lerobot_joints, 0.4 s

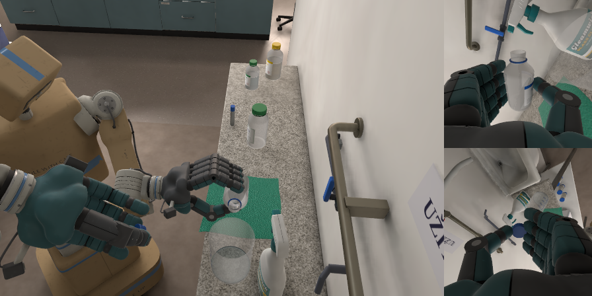R joints 108 19 53 54 -106 -150, 700 36 1227, 39 60 -70, -86 -5 -51, 22, tips 0 -25 179, 43 23 183, 14 23 183, -14 23 183, -43 23 183. L joints 52 -4 114 -66 -83 43, 652 316 1069, 66 75 -4, 23 -25 -94, 54, tips 0 44 180, 43 -36 183, 14 -36 183, -14 -36 183, -43 -36 183. Torso joints 293. Camera 1040 -38 1735, -55 45 -70, 64 77 0
{"right_j1.pos": 107.7, "right_j2.pos": 19.1, "right_j3.pos": 52.9, "right_j4.pos": 53.5, "right_j5.pos": -105.6, "right_j6.pos": -150.3, "right_grip.pos": 14, "right_thumb_x.pos": 0.0, "right_thumb_y.pos": -24.9, "right_thumb_z.pos": 178.7, "right_index_x.pos": 42.7, "right_index_y.pos": 23.0, "right_index_z.pos": 182.6, "right_middle_x.pos": 14.2, "right_middle_y.pos": 23.0, "right_middle_z.pos": 182.6, "right_ring_x.pos": -14.2, "right_ring_y.pos": 23.1, "right_ring_z.pos": 182.6, "right_little_x.pos": -42.7, "right_little_y.pos": 23.0, "right_little_z.pos": 182.5, "left_j1.pos": 51.9, "left_j2.pos": -4.2, "left_j3.pos": 113.9, "left_j4.pos": -66.5, "left_j5.pos": -83.3, "left_j6.pos": 42.6, "left_grip.pos": 35, "left_thumb_x.pos": 0.0, "left_thumb_y.pos": 44.4, "left_thumb_z.pos": 179.6, "left_index_x.pos": 42.7, "left_index_y.pos": -35.7, "left_index_z.pos": 183.0, "left_middle_x.pos": 14.2, "left_middle_y.pos": -35.7, "left_middle_z.pos": 183.0, "left_ring_x.pos": -14.2, "left_ring_y.pos": -35.7, "left_ring_z.pos": 183.0, "left_little_x.pos": -42.7, "left_little_y.pos": -35.7, "left_little_z.pos": 183.0, "t1.pos": 292.6}

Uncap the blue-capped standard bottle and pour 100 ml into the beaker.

{"right_j1.pos": 107.6, "right_j2.pos": 19.1, "right_j3.pos": 53.0, "right_j4.pos": 53.5, "right_j5.pos": -105.6, "right_j6.pos": -150.3, "right_grip.pos": 5, "right_thumb_x.pos": 0.0, "right_thumb_y.pos": -6.6, "right_thumb_z.pos": 172.4, "right_index_x.pos": 42.7, "right_index_y.pos": 15.2, "right_index_z.pos": 180.4, "right_middle_x.pos": 14.2, "right_middle_y.pos": 12.8, "right_middle_z.pos": 178.7, "right_ring_x.pos": -14.2, "right_ring_y.pos": 12.8, "right_ring_z.pos": 178.7, "right_little_x.pos": -42.7, "right_little_y.pos": 15.2, "right_little_z.pos": 180.4, "left_j1.pos": 50.2, "left_j2.pos": -6.4, "left_j3.pos": 112.1, "left_j4.pos": -69.3, "left_j5.pos": -79.4, "left_j6.pos": 30.5, "left_grip.pos": 25, "left_thumb_x.pos": 0.0, "left_thumb_y.pos": 17.3, "left_thumb_z.pos": 172.8, "left_index_x.pos": 42.7, "left_index_y.pos": -23.9, "left_index_z.pos": 180.4, "left_middle_x.pos": 14.2, "left_middle_y.pos": -24.0, "left_middle_z.pos": 180.4, "left_ring_x.pos": -14.2, "left_ring_y.pos": -24.0, "left_ring_z.pos": 180.4, "left_little_x.pos": -42.7, "left_little_y.pos": -23.9, "left_little_z.pos": 180.4, "t1.pos": 292.6}
